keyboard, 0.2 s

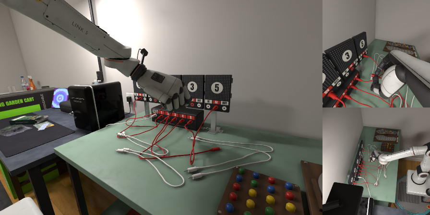R 55 177 592, 29 85 44, 85 -1 -53, 0, tips 25 53 154, 26 79 157, 10 64 89, -14 61 80, -31 60 73. Base. Camera 1097, -2 28 96, 100 6 0

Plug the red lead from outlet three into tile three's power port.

> d20 f5 w18 e3 j1
